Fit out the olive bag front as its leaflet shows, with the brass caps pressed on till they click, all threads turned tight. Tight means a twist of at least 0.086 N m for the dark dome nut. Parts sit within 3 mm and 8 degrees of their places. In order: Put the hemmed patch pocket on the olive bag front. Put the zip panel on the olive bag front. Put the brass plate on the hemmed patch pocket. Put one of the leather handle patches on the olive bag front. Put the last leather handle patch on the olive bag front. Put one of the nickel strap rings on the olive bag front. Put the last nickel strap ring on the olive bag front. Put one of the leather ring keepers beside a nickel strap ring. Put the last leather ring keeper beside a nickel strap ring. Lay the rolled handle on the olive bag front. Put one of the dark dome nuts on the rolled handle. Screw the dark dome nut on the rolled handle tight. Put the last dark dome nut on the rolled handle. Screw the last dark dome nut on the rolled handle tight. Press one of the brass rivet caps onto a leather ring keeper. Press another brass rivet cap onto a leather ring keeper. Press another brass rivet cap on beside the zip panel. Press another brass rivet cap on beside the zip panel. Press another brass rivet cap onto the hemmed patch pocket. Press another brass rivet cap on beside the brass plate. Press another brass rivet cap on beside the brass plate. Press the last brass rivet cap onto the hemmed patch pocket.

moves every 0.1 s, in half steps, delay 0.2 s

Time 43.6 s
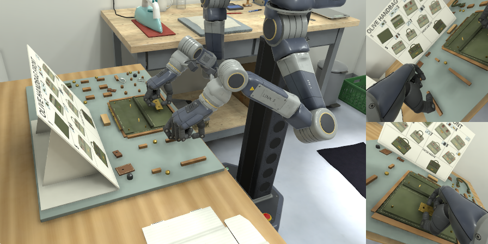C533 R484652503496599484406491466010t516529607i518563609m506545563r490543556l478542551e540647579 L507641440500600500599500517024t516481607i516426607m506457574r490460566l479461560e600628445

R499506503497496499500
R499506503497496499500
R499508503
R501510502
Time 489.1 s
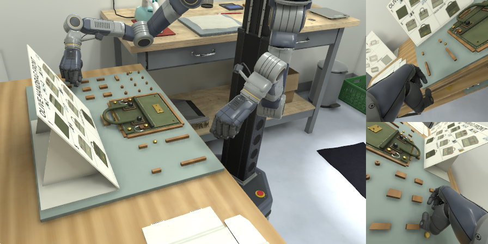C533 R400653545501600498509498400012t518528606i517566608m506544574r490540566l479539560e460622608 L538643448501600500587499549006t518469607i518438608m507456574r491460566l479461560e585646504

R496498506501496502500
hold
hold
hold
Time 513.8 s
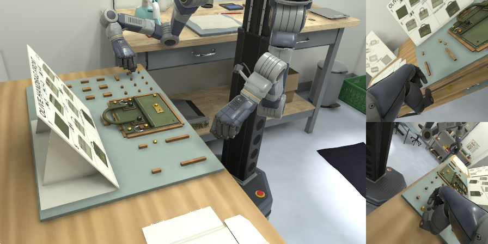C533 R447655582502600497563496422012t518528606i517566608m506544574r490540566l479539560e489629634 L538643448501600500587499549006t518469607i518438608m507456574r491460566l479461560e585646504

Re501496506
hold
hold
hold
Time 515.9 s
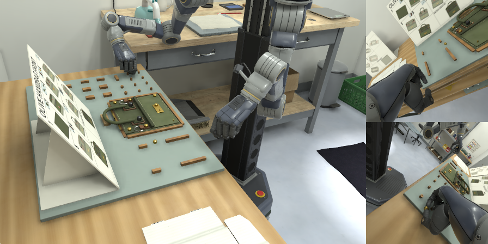C533 R448658582502600497563496422001t518534606i519557608m507544568r490540561l479540555e490628637 L538643448501600500587499549006t518469607i518438608m507456574r491460566l479461560e585646504

R501488502m500500497r500501497l500501498
R502480499e492484515
R504472498e487472524
R506470493m500501498r499501499l500501499e490480516
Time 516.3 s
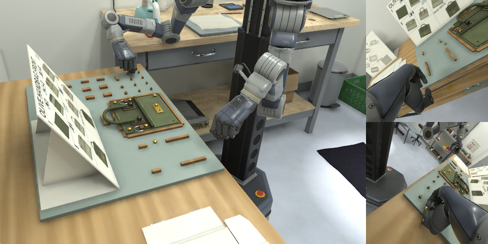C533 R447657582502600497563496422001t518534606i519557608m507544565r490540558l479540553e490628637 L538643447501600500587499549006t518469607i518438608m507456574r491460566l479461560e585646504

R511472482498504501500e495496503
R521480455501514502500e502512490
R533488429501520502500r500502499l500501499e508522479
R543494407500524500500
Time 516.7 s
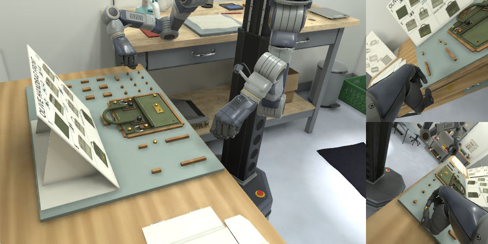C533 R449651579502600497561497421002t518534606i519557608m507545563r490541557l478541552e488624640 L538643448501600500587499549006t518469607i518438608m507456574r491460566l479461560e585646504

R549498396500530500500
R551500392501530502500
R550498393501530502500
R549498391500530500500e499532441
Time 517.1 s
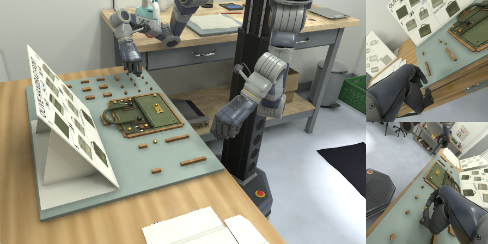C533 R459650558501600498543498410002t518534606i519557608m507545562r490543556l478542551e489630633 L538643447501600500587499549006t518469607i518438608m507456574r491460566l479461560e585646504

R551500391498530501500e495530436
R549500391499530503500e485522439
R550498393501532502500
R550498393500532500500
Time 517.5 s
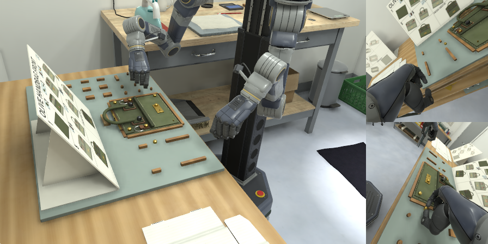C533 R470650534500600499522499402002t518534606i519557608m507545562r490543556l478542551e489637621 L538643447501600500587499549006t518469607i518438608m507456574r491460566l479461560e585646504

R548500394500530500500
R542504405501526502500
R534508422499522503500
R521510451498514501500
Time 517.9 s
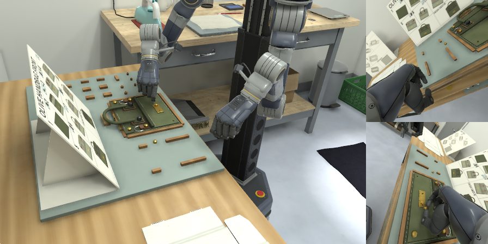C533 R479650513501600500502500400002t518534606i519557608m507545562r490543556l478542551e481638605 L538643447501600500587499549006t518469607i518438608m507456574r491460566l479461560e585646504

R511508477498508501500
R503504492
hold
hold
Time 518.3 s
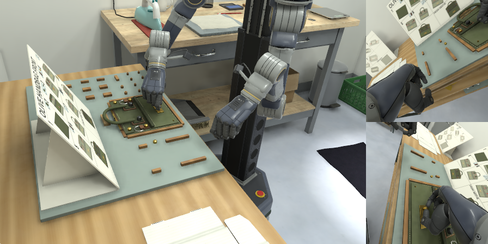C533 R485652501500600500490500401002t518534606i519557608m507545562r490543556l478542551e478638594 L538643447501600500587499549006t518469607i518438608m507456574r491460566l479461560e585646504

hold
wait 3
R500500504
hold
hold
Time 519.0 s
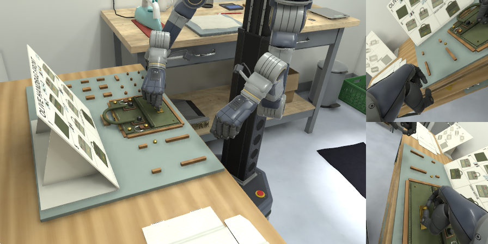C533 R485652501500600500490500401002t518534606i519557608m507545562r490543556l478542551e478638594 L538643447501600500587499549006t518469607i518438608m507456574r491460566l479461560e586646504

R501498502
hold
R500500500
R500502500
R500504500
R500506500
R500508500
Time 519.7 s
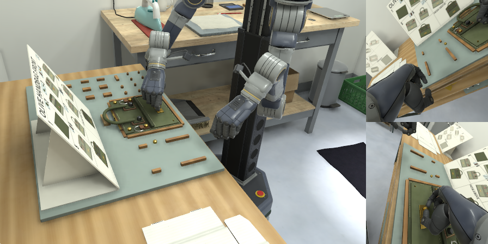C533 R484652501500600500490500401002t518534606i519557608m507545562r490543556l478542551e478638595 L538643447501600500587499549006t518469607i518438608m507456574r491460566l479461560e585646504

R503510501
R503510501
R501514502
R501512502
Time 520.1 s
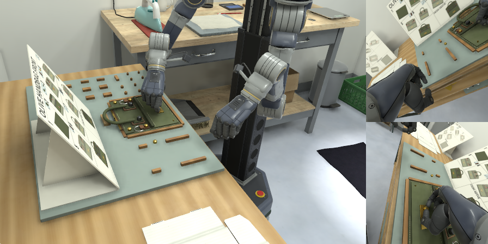C533 R484653500500600499490499401002t518534606i519557608m507545562r490543556l478542551e479639595 L538643447501600500587499549006t518469607i518438608m507456574r491460566l479461560e585646504

R501512502
Re496498502
hold
hold
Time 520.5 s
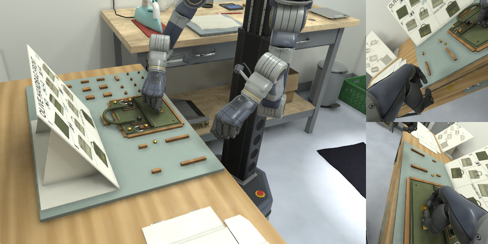C533 R485655500500600499490499401002t518534606i519557608m507545562r490543556l478542551e480639596 L538643447501600500587499549006t518469607i518438608m507456574r491460566l479461560e586646504

hold
R500500500500500500500
hold
hold
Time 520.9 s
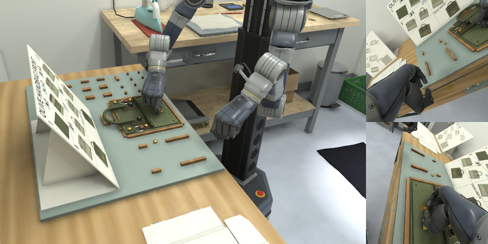C533 R485655500500600499490499401002t518534606i519557608m507545562r490543556l478542551e479639596 L538643447501600500587499549006t518469607i518438608m507456574r491460566l479461560e585646504

hold
R501500502
hold
hold
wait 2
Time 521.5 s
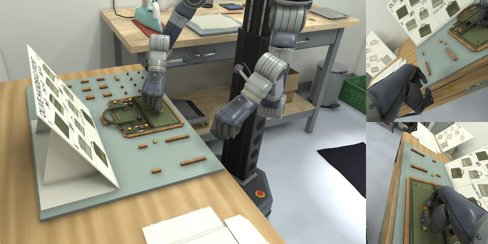C533 R485655500500600499490499401002t518534606i519557608m507545562r490543556l478542551e479639596 L538643447501600500587499549006t518469607i518438608m507456574r491460566l479461560e585646504

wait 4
Rt501508496i501492495
Rt500501500i500499500
Rt500499500i500501500
Rt500497501i500503500
R501500502t500496500i500504500
hold
Rt500499500i500503500m500499502r500499502l500499501
Rt500501500m500499507r500498504l500498504
Rm500499508r500497505l501497504
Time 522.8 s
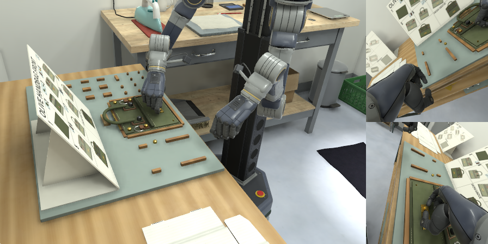C533 R484655500500600499490499401008t518530607i518560608m507545562r490543556l478542551e479639596 L538643447501600500587499549006t518469607i518438608m507456574r491460566l479461560e585646504

Rm500499507r500499506l501498505
Rm500500505l501500503
Rm500500504r500500504l500500503
Rl500500503
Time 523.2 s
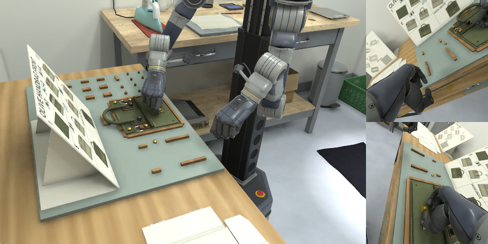C533 R484655500500600499490499401007t518531607i518562608m507544570r490540561l478539555e479639596 L538643447501600500587499549006t518469607i518438608m507456574r491460566l479461560e585646504

Rr500500502l500500502 L495500503500496500500t500503500i500496500
R501500502 L480502505500492500500
R499496503503500501500r500500501l501500501 L457506511499484503500
R495486504 L432512516499472503500
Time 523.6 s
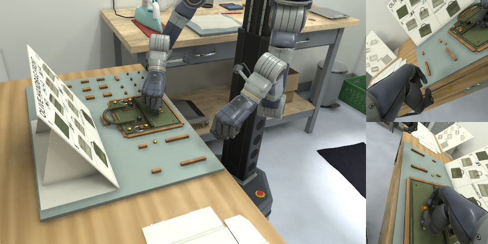C533 R485655500500600499490499401007t518531607i518562608m507544574r490540565l478539559e479639596 L537643447501600501586499550007t518469607i518437608m507456574r491460566l479461560e585646504

R489476514500504500500 L414514520498466501500
R474476534500508500500 L406516521496462502500
R457480555500514500500 L403516523497460503500
R441482573500520500500 L401514524497460503500
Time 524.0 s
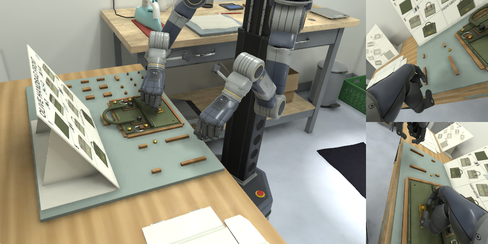C533 R483652502500600500489500401007t518531607i518562608m507544574r490540566l479539560e478638595 L523646450500600500576499565011t518472607i518434608m507456574r491460566l479461560e584646505

R431484585500522500500e540510552 L404514522497460503500
R430486587502522499500e535506548 L408514521497462503500
R429486588502522499500e534504539 L422512517498468501500
R429486588503522501500e529502533 L444508513498478501500
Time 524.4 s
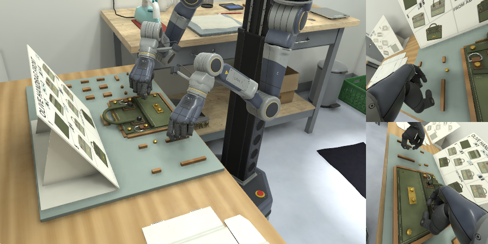C533 R470648516500600500475499403007t518531607i518562608m507544574r490540566l479539560e485640605 L501649454499600498552502585011t518472607i518434608m507456574r491460566l479461560e575644499

R432486587503522501500e521500530 L468504508499486503500
R437486582502522499500e511496528
R444488570502518499500e502494523
R459492550501512502500e499494516
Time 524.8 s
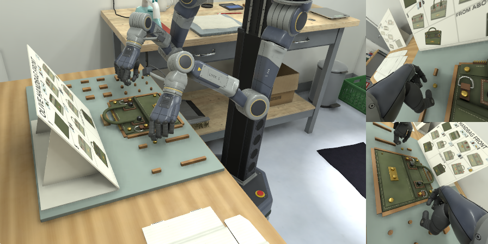C533 R454645536500600500459500409007t518531607i518562608m507544574r490540566l479539560e493641613 L488651457499600497536503593011t518472607i518434608m507456574r491460566l479461560e565640495

R479496530501508502500 L502500499
R492498512
hold
hold
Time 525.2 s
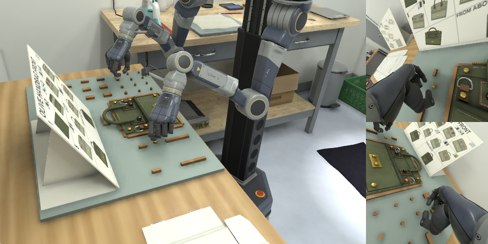C533 R445643547500600500449500414007t518531607i518562608m507544574r490540566l479539560e494640617 L488652457499600497535503593011t518472607i518434608m507456574r491460566l479461560e565640495

hold
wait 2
R504498498
hold
hold
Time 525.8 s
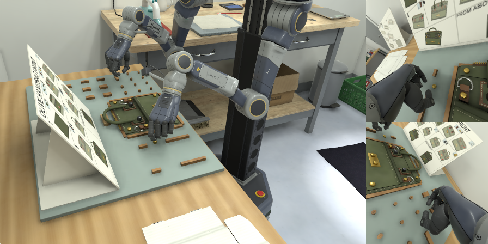C533 R444643548500600501449501414007t518531607i518562608m507544574r490540566l479539560e493640617 L488651457499600497535503593011t518472607i518434608m507456574r491460566l479461560e565640495

hold
L498504501
L495510503
L492516502
L492520502
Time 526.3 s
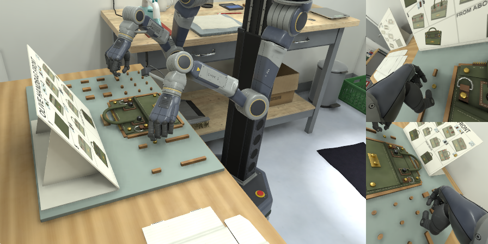C533 R444643547500600501449501414007t518531607i518562608m507544574r490540566l479539560e493640617 L487652457499600497535503593011t518472607i518434608m507456574r491460566l479461560e565640495

L496520502
L501516502
L503512501
L502508499
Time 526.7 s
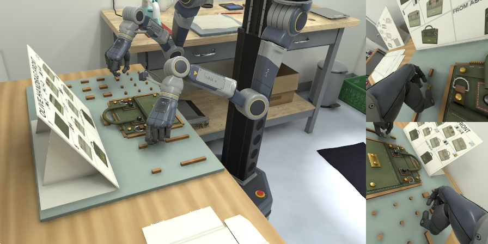C533 R444643547500600501449501414007t518531607i518562608m507544574r490540566l479539560e493640617 L485656457499600497535503593011t518472607i518434608m507456574r491460566l479461560e565641496

hold
hold
hold
Lt500495500i500506500
